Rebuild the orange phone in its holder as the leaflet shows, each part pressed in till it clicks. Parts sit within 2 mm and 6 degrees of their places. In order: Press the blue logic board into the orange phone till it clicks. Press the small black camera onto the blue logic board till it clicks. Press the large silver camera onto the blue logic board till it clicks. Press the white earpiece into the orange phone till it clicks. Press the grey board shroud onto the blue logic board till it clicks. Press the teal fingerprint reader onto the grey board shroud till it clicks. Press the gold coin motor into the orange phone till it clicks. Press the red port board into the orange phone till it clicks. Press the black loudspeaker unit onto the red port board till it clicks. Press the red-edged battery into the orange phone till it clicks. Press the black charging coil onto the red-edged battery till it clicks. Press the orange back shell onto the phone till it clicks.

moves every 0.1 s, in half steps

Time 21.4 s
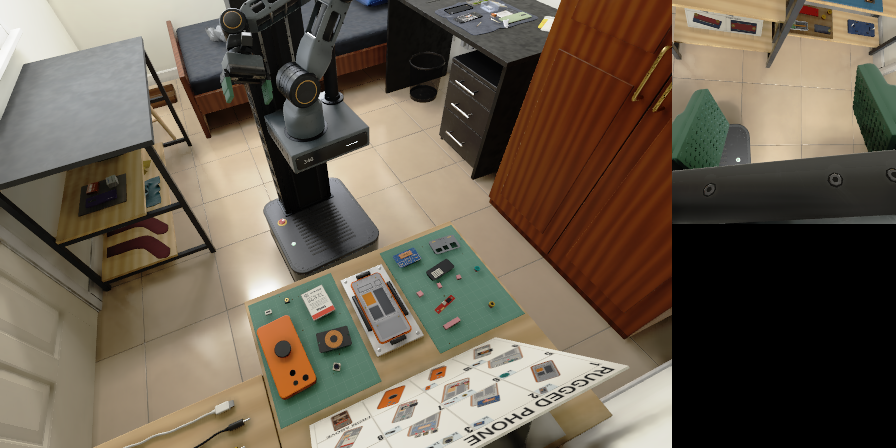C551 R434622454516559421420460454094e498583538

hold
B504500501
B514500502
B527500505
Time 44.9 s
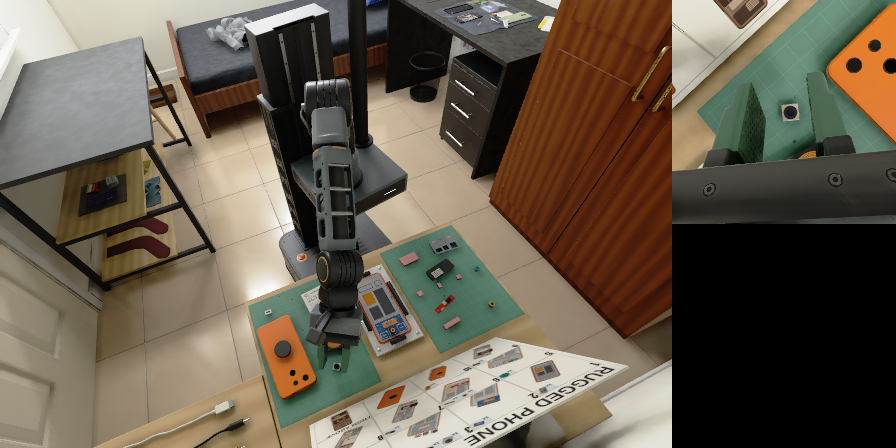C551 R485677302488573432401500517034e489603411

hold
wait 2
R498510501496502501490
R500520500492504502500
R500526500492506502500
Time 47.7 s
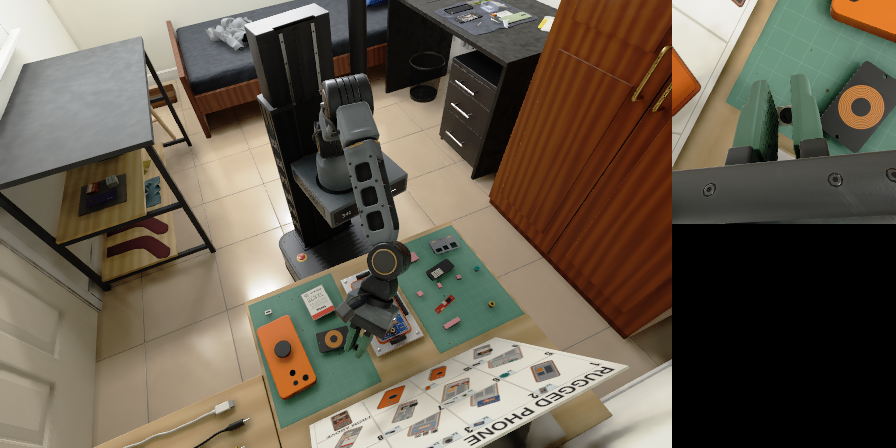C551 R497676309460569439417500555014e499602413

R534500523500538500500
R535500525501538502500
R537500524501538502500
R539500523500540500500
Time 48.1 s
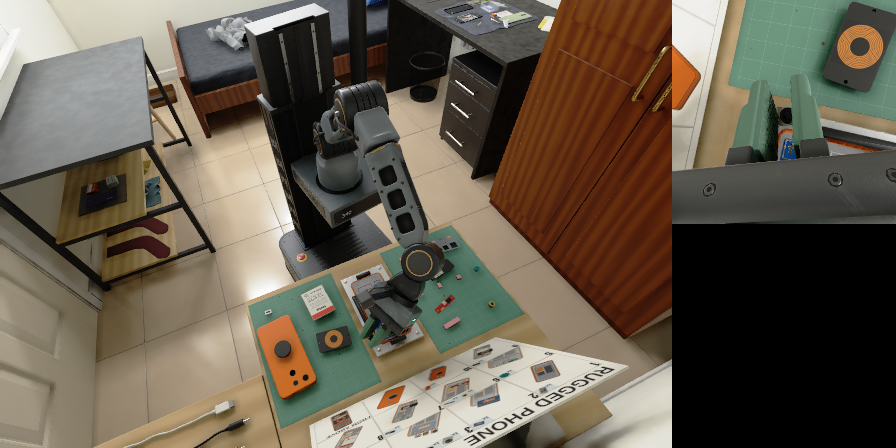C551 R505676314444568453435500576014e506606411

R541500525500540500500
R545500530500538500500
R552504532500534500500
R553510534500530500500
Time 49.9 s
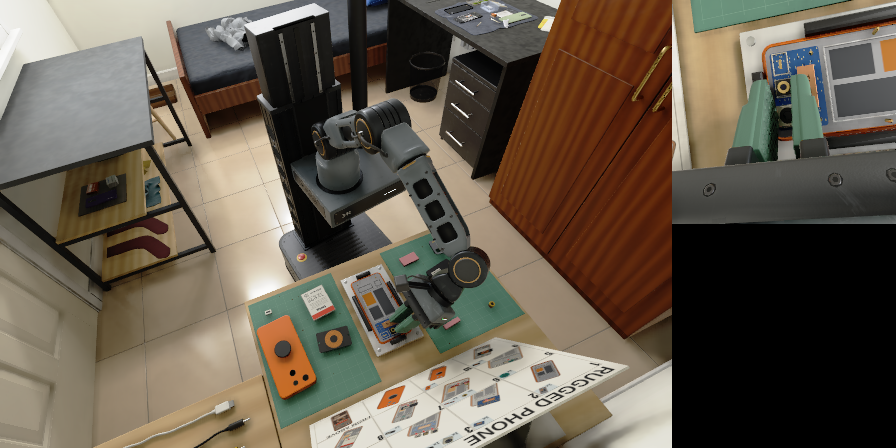C551 R519682323433569472462501593014e517615407

R497512499500500500500
hold
hold
R500506500
R500502500
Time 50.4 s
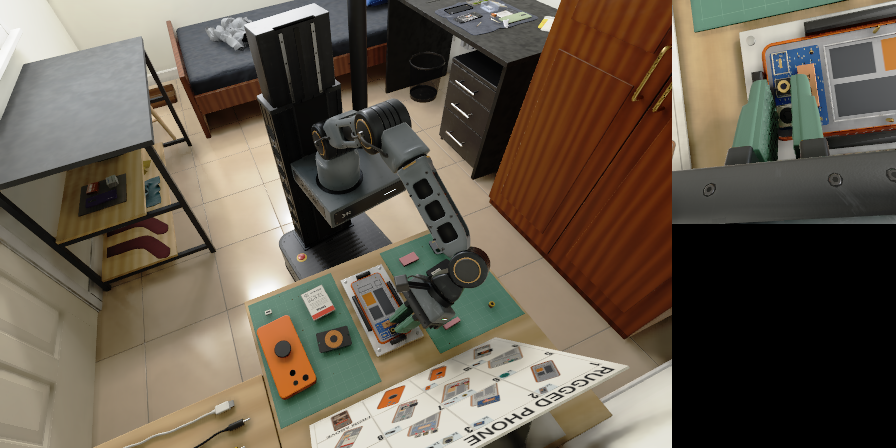C551 R519682323433568472462501593014e517615407

R500498500
R500494500
hold
hold
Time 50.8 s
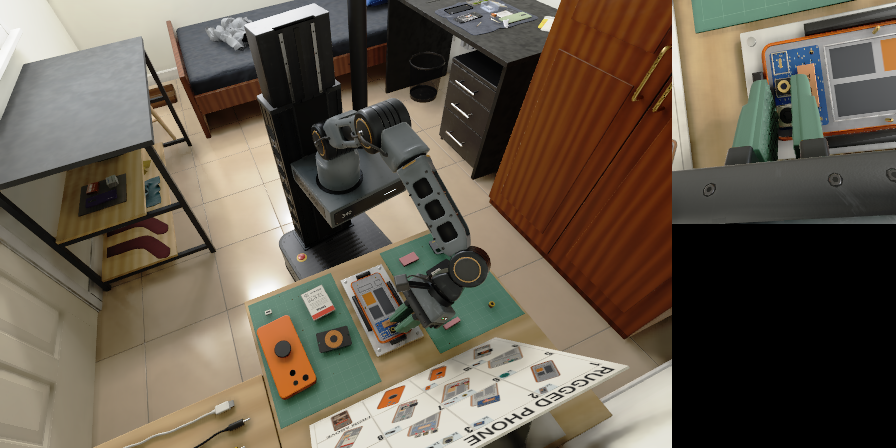C551 R519681323433569472462501593014e517615407

R500498500
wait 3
R500502500
R500506500500500500510
R500506500500500500506
hold
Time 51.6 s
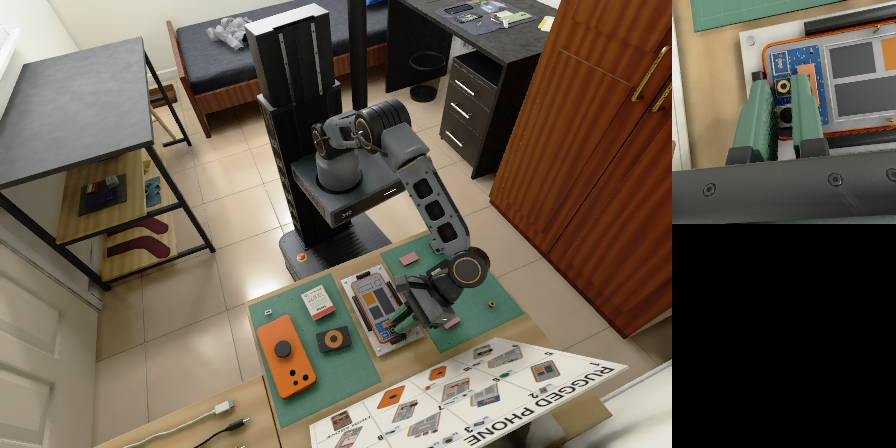C551 R519682323433569472462501593014e517615407

hold
hold
hold
hold
hold
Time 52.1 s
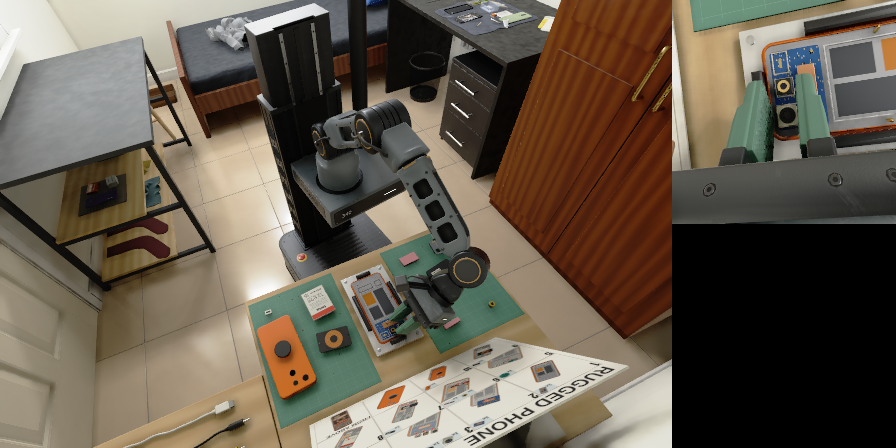C551 R519682323433569472462501593020e517615407

R494480500
R482462504500500500514
R452464509
R425480513500502500500
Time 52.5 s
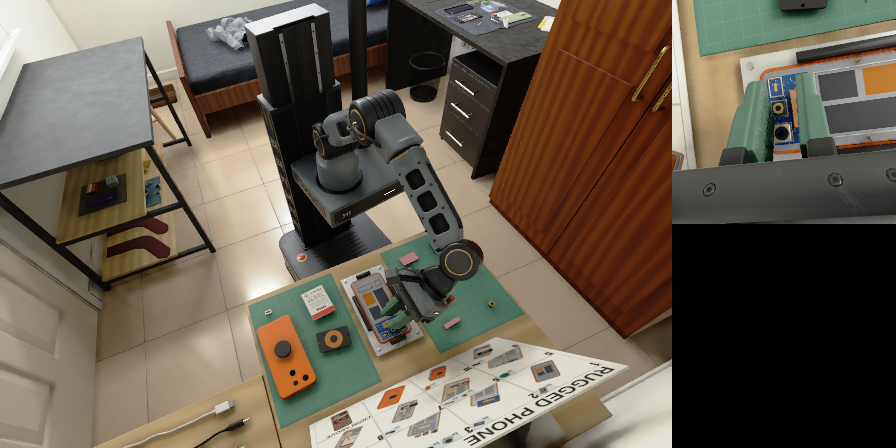C551 R513676324433569472462501593020e514611409

R404490514
R400494515502502499500
R400498517
R400498517500502500500
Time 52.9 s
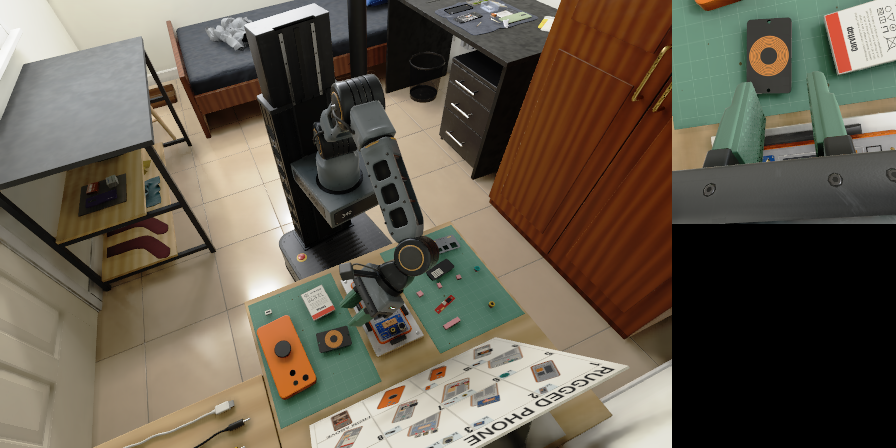C551 R494675327433569473463500593034e504604413

R399498517
R399498517501504502500
R400500517
R400498517
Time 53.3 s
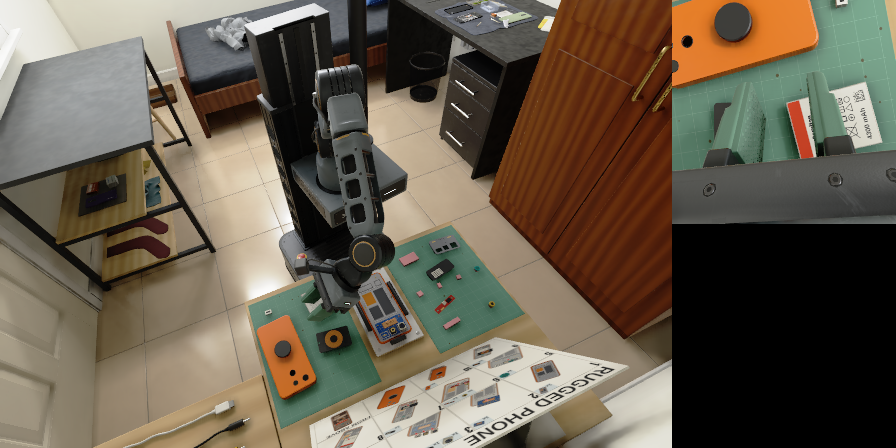C551 R470675331432569475465500594034e495599416

R400498517502502499500
R400498517
R406500515500502500500
R414502514
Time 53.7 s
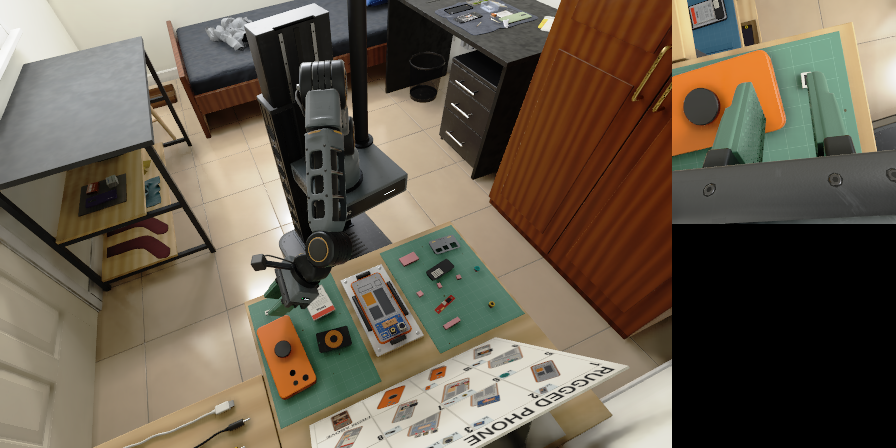C551 R450675334432569476466500594034e487597419

R440512510
R466518505
R488514502
hold
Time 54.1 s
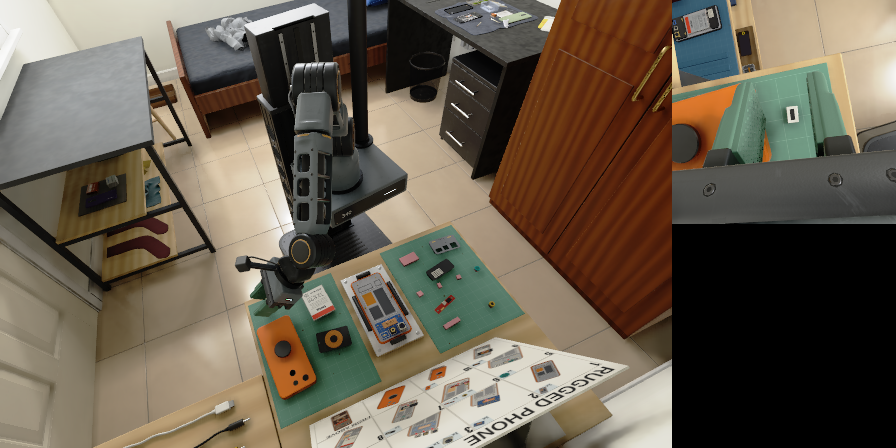C551 R443677335432569476467500594034e484597419

R500500500
hold
R500502500500500500485
R500510500499502504500
R501520502498502507500
R501528502498502507500
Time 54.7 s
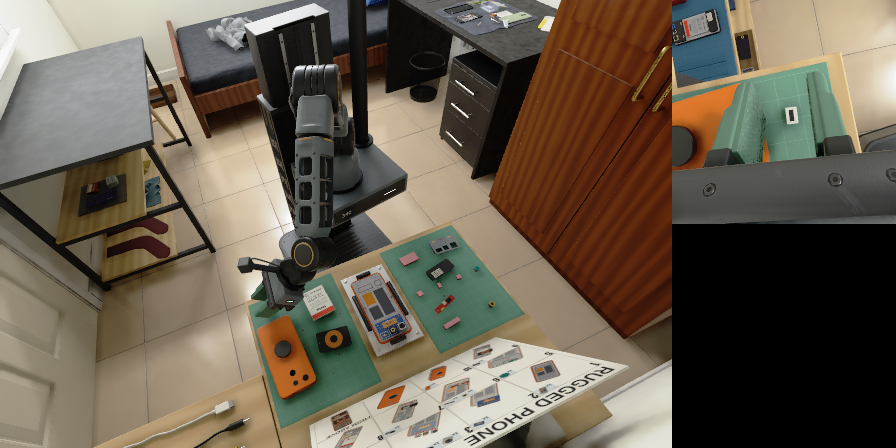C551 R443680335430567476467499595034e484598417

R501528502497502505500
R500526500
R500518500
R500508500
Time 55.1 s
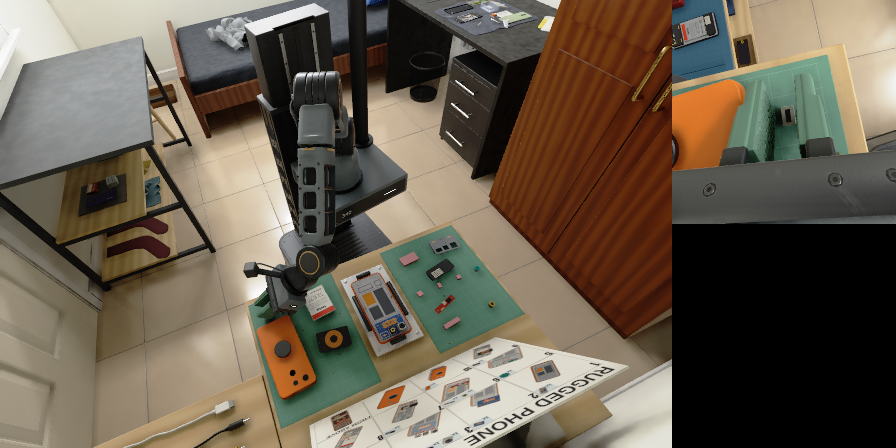C551 R443685336428565476468500595019e484600414

hold
hold
R500500500500500500481
hold
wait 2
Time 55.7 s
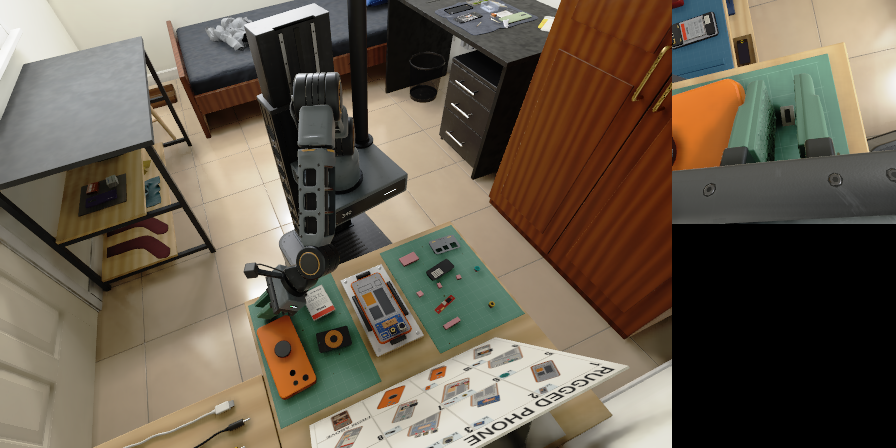C551 R443685336428565476468500595014e484600414

hold
hold
hold
hold
R504478499
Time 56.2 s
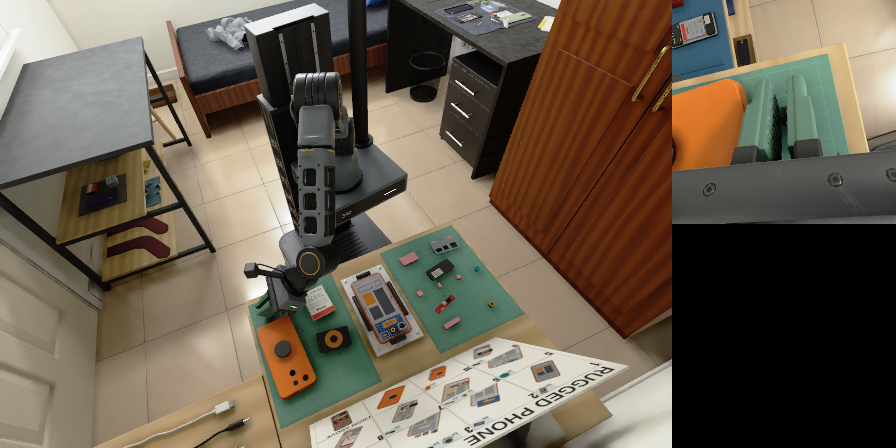C551 R443685336428565476468500595009e484600414

R511458496
R541454489
R574468481500498500500
R597484476
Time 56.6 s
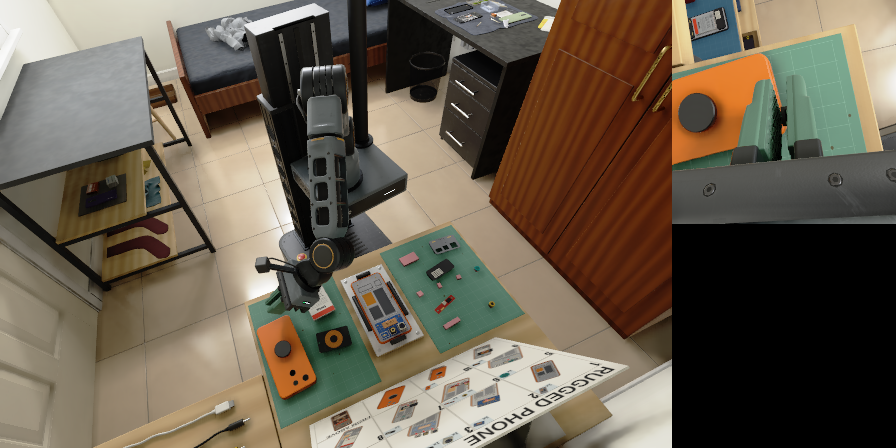C551 R454677333428565475467500595009e487598417

R605494473500496500500
R609500472500496500500
R609500472500496500500
R609502472500496500500
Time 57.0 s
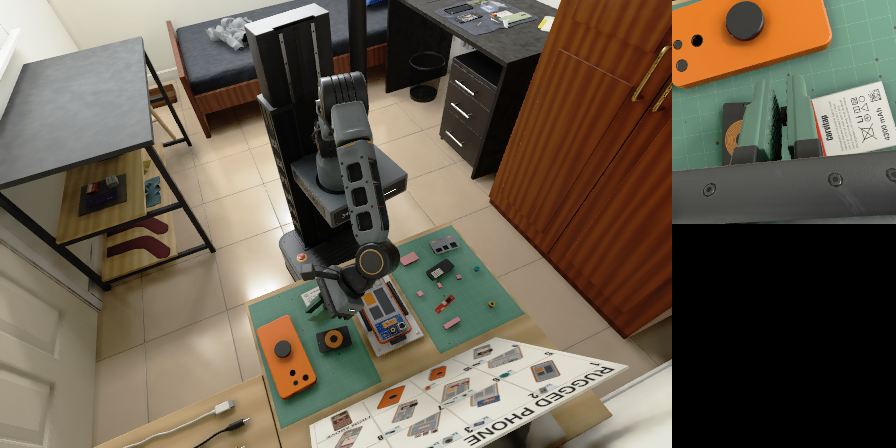C551 R477676327429565474465500594009e497601413

R609502472500496500500
R609500472500496500500
R607500473500496500500
R599504475
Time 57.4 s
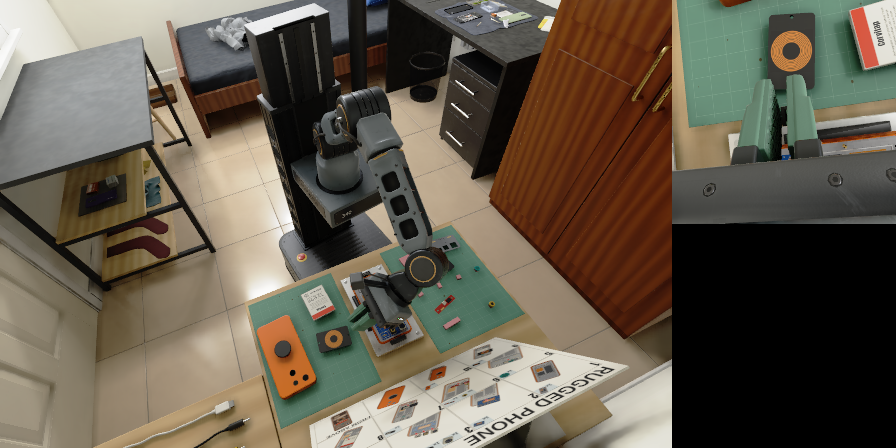C551 R500676321429565472463500593009e507608409

R586510479500498500500
R555518487
R525522492
R506516498
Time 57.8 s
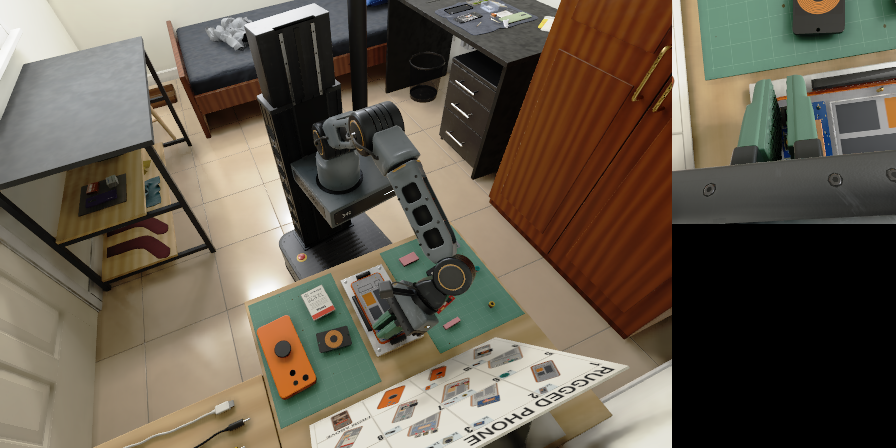C551 R510680319429565472462499593009e513615405

R502506499
hold
hold
R497502499499500498500
R497504499
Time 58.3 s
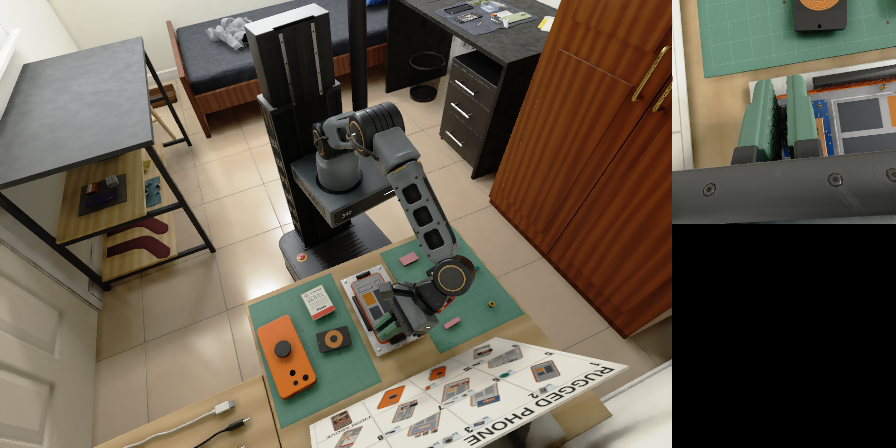C551 R510680319430565471462500593009e513616405

R500506500
R500506500
R500506500
R498508501
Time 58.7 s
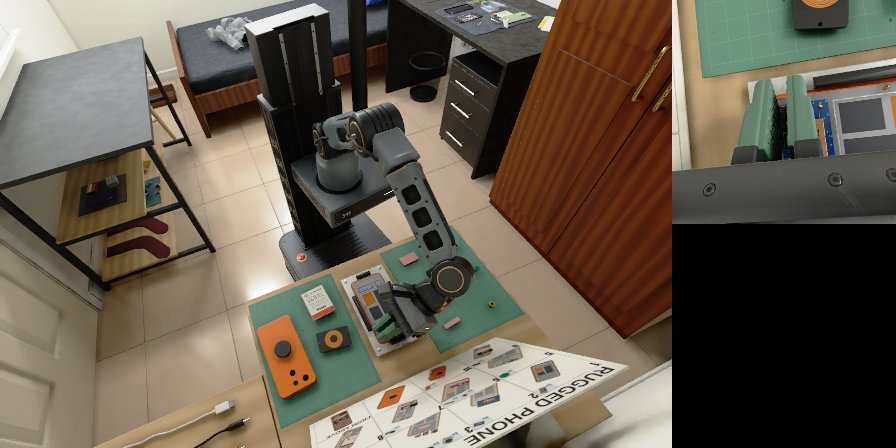C551 R510682319430565471462500593009e513616405

R498510501
R498512501500500500500
hold
hold
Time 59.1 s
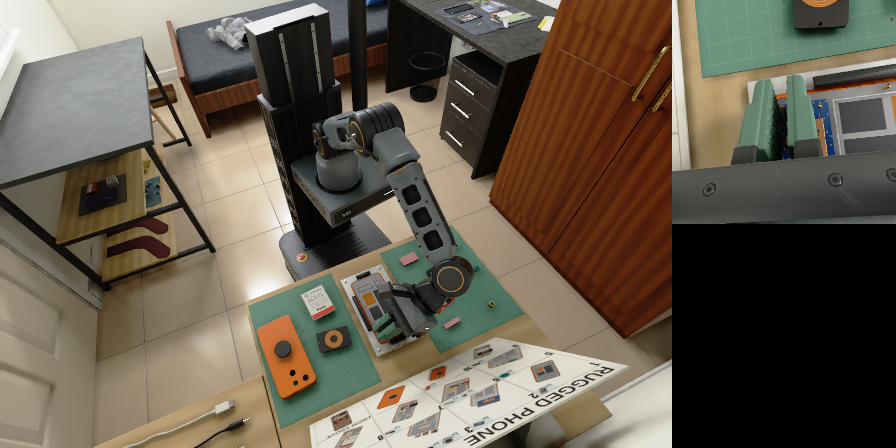C551 R510682319430565471462501593009e513616405

R500506500
R500502500
R500498500
R500494500
R500492500
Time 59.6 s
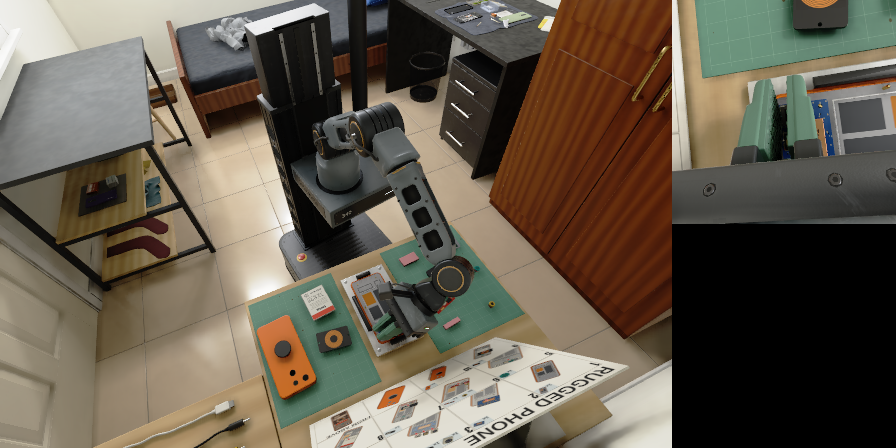C551 R510681319430565471462501593009e513616405

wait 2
R500500500
hold
R500504500
R500506500500500500510
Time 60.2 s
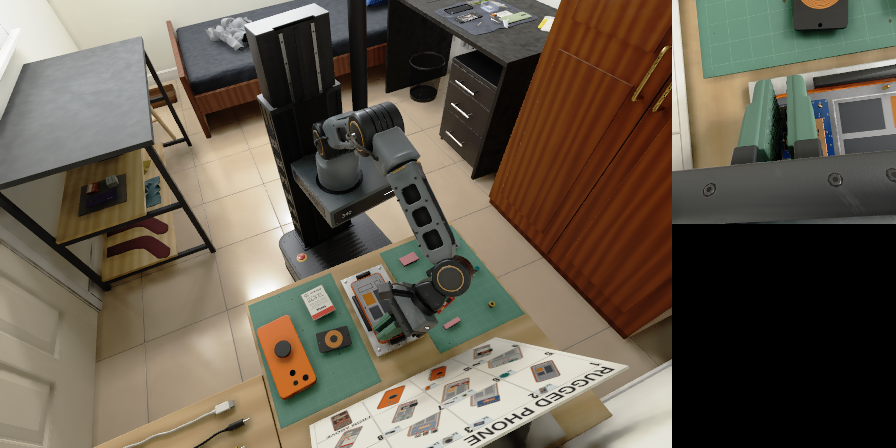C551 R510681319430565471462501593009e513616405

R500504500500500500506
hold
hold
hold
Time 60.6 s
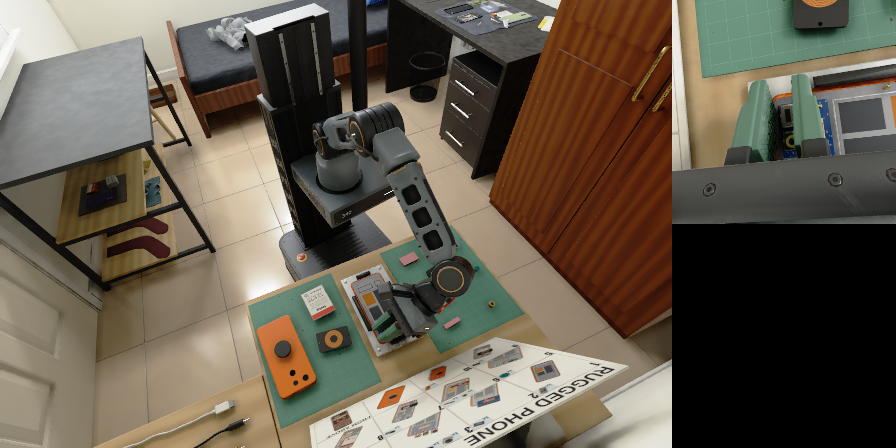C551 R510682319430565471462501593015e513616405

hold
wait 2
R504480505
R511462515500498500540
R526464536500486500540
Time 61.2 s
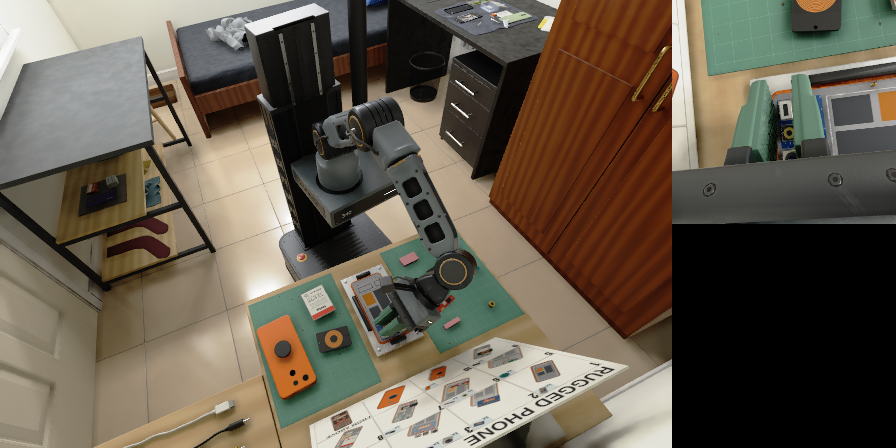C551 R511677321431565470461501592015e513613407

R540480553502472499540
R543490558502464499540
R540496553502464499540
R537500545500464500540
